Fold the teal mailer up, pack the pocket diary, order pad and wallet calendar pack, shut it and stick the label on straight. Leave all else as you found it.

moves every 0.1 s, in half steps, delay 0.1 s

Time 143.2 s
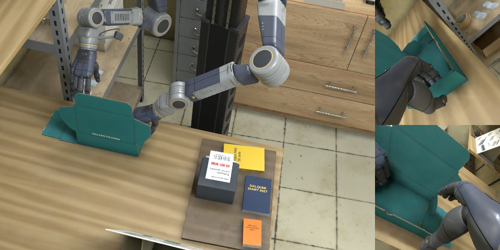C547 R438786555507599490477492403096t515488623i521606624m504606625r487607621l472604603e489770633 L483812534498600493596500472026t515473624i521433626m504432626r488433622l473430609e571717515

hold
hold
R502500504 L502498504
R503500506 L502498504
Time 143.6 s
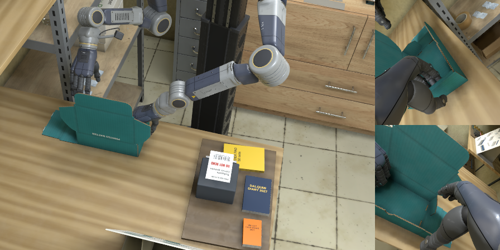C547 R438786556507599490477492403096t515488623i521606624m504606625r487607621l472604603e489769634 L483812534498600493596500471026t515473624i521433626m504432626r488433622l473430609e571717515

L502498504
hold
R502498502
hold
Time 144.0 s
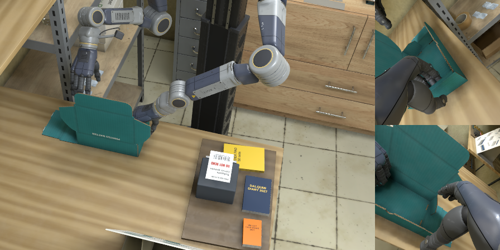C547 R438786556507599490477492403096t515488623i521606624m504606625r487607621l472604603e489769634 L483811535498600493596500471026t515473624i521433626m504432626r488433622l473430609e571717515

hold
Rt502501501i500499501
Rt522514503i501508497m500505499r500501500
Rt551544495i503522488m500518496r499510497l498503498
Rt558573476i504529481m500535486r497522490l495508495
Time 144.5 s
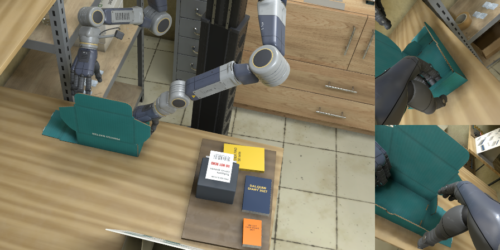C547 R438786556507599490477492403096t539501625i522614621m504613624r487610621l472604603e489769634 L483812535498600493596500471026t515473624i521433626m504432626r488433622l473430609e571717515

Rt532589457i504526481m501534484r496528484l491514489
Rt494577456r496526481l490515486
Rm500511491
Rt483518490i501502498m500507493r499504496l496507492
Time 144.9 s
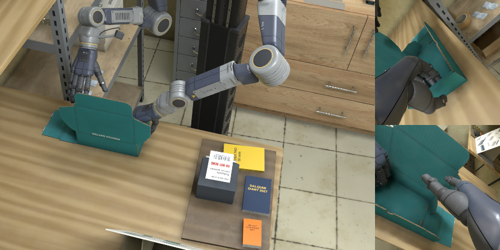C547 R438786556507599490477492403031t566597577i526640602m505647608r483641601l462618592e489769634 L483812535498600493596500471026t515473624i521433626m504432626r488433622l473430609e571717515

Rt492503502i502498502m500491507r500495505
Rt493493510i502486511m500438520r502464520l500492506
Rt488486515i503483513m501396493r506414507l507449515
Rt478481514i502479514m501408450r507403464l515420490
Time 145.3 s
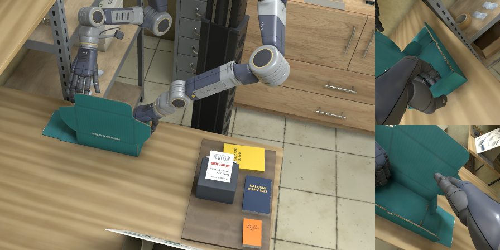C547 R438786556507599490477492403000t555594586i528628611m504588625r485602621l463605601e489769634 L483812535498600493596500471026t515473624i521433626m504432626r488433622l473430609e571717515

Rt477485509i501485509r505436439l515431457
Rt481495502i500491505l512469450
Rt487494501i500496502
Rt491495500i500496502m500500494r500501494l501501492
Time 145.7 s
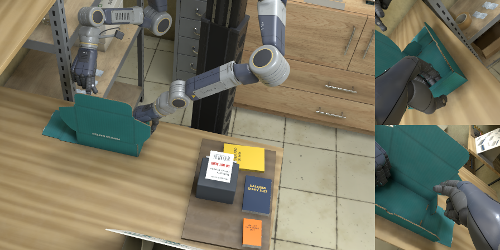C547 R438786556507599490477492403000t537586599i529614620m505540569r490538561l478537557e489769634 L483812535498600493596500471026t515473624i521433626m504432626r488433622l473430609e571717515

Rt495494496i500496502r500500498l500501498 Lt500496501i500506500m500505500r500506500l500505500
Rt500491499
Rt499496499l500500499 Lt500496500i500506500m500506500r500506500l500505500
Rt500496500 Lt500494500i500505500m500506500r500504500l500505500
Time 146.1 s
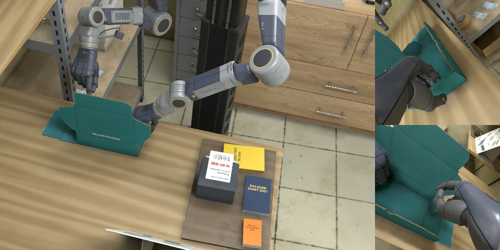C547 R438786556507599490477492403000t533581594i529610622m505540564r490538559l478538555e489769634 L483812535498600493596500471017t515470625i521438626m504437626r488438622l473435609e571717515

Rt499497500 Lt500493498i500504499m500502499l500504500
Lt501482494i500509497m500504498r500505500l500506500
Lt503476490i499513495m500505497l500505500
Lt502482493i499511496r500505500l500505500
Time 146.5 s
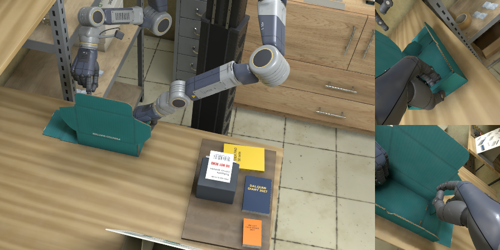C547 R438786556507599490477492403000t533578594i529610622m505540564r490538559l478537554e489769634 L483812535498600493596500471005t515462623i521442625m504441624r488442622l472441609e571717515

Lt502485495i499512496r500504498
Lt501486495i500511496m500504499r500505498
Lt501486495m500503499
Lt501488496i500508498r501503499
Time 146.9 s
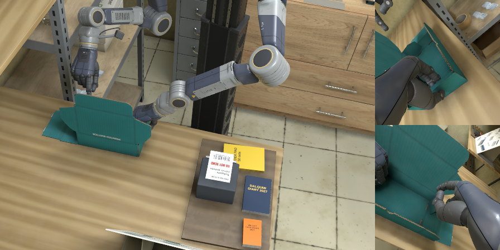C547 R438786556507599490477492403000t532578594i529610622m505540564r490538559l478537554e489769634 L483812535498600493596500471005t515462623i521442625m504442624r487444622l472444609e571717515

Lt501491497i499506498m500501500
Lt500492498i499505498r501502499
L500500500t500494498
Lt500496499i500504499m501500500
L502498502t500497499i500503499r500501499
hold
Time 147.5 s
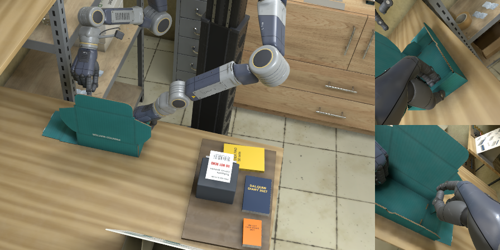C547 R438786556507599490477492403000t532578594i529610622m505540564r490538559l478537554e489769634 L483812534498600493596500471007t515463624i521442625m505442625r488444622l472444609e571717515

Lt500498499
L512498498t500497499m499500500r499500500
L528498494t500495499i500504499e522494495
L547498488t500493498i500505499m500501500e540492495
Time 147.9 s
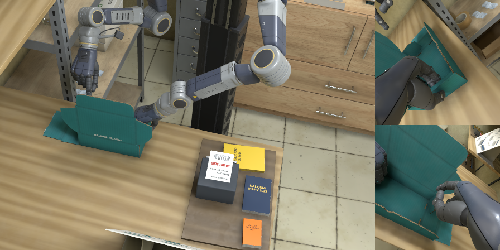C547 R438786556507599490477492403000t532578594i529610622m505540564r490538559l478537554e489770634 L485812534498600493596500471007t515464624i521442625m504442625r487443622l472444609e573716514

L564500482t500492498r501501500e558494496
L572500481500498500500t500494498l500501500e568496499
L572500481t500495499i500504499e573502505
L570500481t500498500i500503499e576506510
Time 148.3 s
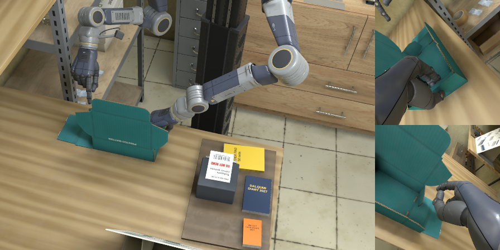C547 R438786556507599490477492403000t532578594i529610622m505540564r490538559l478537554e489770634 L500812529497600493596501472006t515463624i521442626m505442625r488443622l472444609e588715514

L570500483t500499500i500502499m499500500e577508516
L570500481e578510522
L570500479t500499500e574512527
L560500482i500501500
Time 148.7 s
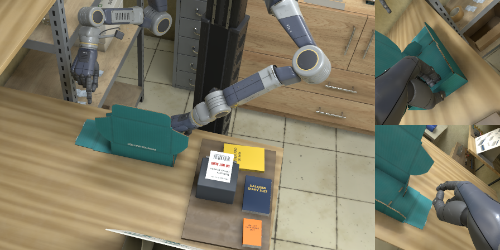C547 R438786556507599490477492403000t532578594i529610622m505540564r490538559l478537554e489770634 L516812524498600493596500472007t515465624i521442625m504442625r488444622l472445609e605717519

L545500488t500499500
L526500495
hold
Lt500499499
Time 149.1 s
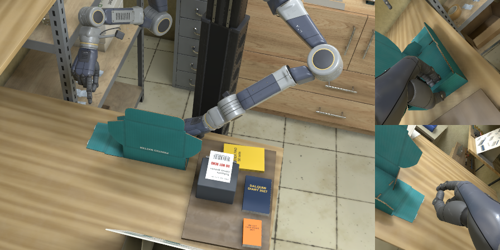C547 R439786556507599490477492403000t532578594i529610622m505540564r490538559l478537554e489770634 L522812522498600493596501472008t515465625i521442626m504442625r488444622l472445609e612718522

L500498500m500499500
Lt500499500
hold
Lt500500501i500499500r500499500
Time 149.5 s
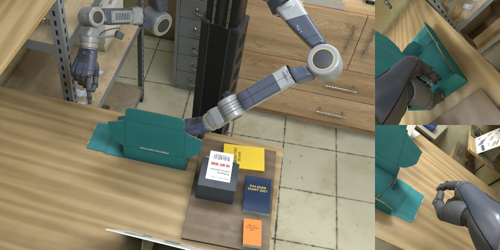C547 R438786556507599490477492403000t532578594i529610622m505540564r490538559l478537554e489770634 L522812522498600493596500472009t515466625i521442626m504441625r488444622l472445609e612718522

Lt500502500i500498500m500499500r500498500l500498500
Lt500503500i500497500m500497500r500497500l500496500
Lt500504500i500496500m500496500r500495500l500495500
Lt500509500i500490500m500491500r500488500l501491500
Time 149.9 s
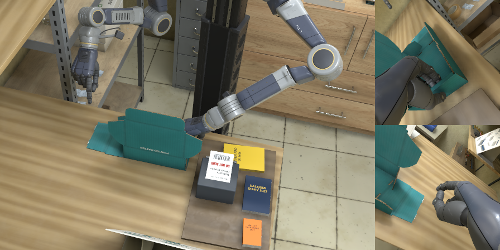C547 R438786556507599490477492403000t532578594i529610622m505540564r490538559l478537554e489770634 L522812522498600493596500472014t515468625i521439626m504439625r488441622l473441609e612718522

Lt500513499i500486500m500487500l499487501
Li500489500r500490500l500489501
Lr500493500l500489500
Lr500495500
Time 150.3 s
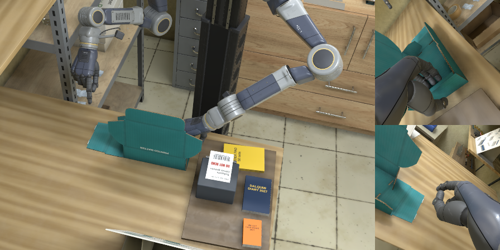C547 R438786556507599490477492403000t532578594i529610622m505540564r490538559l478537554e489770634 L522812522498600493596500472039t515480624i521426626m504426625r488428622l473428610e612718522

hold
hold
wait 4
L500488502
L500472502
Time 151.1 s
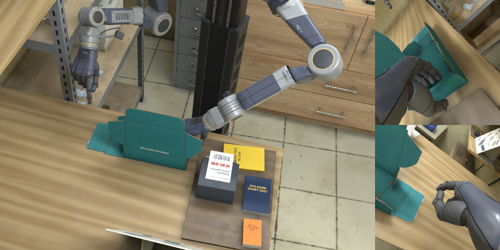C547 R438786556507599490477492403000t532578594i529610622m505540564r490538559l478537554e489770634 L522811522498600493596500472040t515481624i521426626m504426625r488425622l473424609e612717522

R502502500500498500500 L500458502500498500500e503464490
R506506497500496500500 L499450504e500456488
R513514490502492500500 L489458506500492500500e492462487
R520522485504488499500 L477476507498482498500e478470483
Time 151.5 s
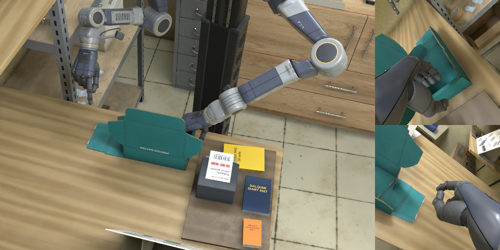C547 R439787555508599491479492403000t532578594i529610622m505540564r490538559l478537554e489769634 L522802522498600493597500474040t515481624i521426626m504426625r488425622l473424609e612709519

R520522483504486501500 L469492510498476498500e472492485
R518518486504488501500 L464502515498474500500e488538504
R517516488502490500500 L463506513498472502500
R519518488502490500500 L467512508496472502500
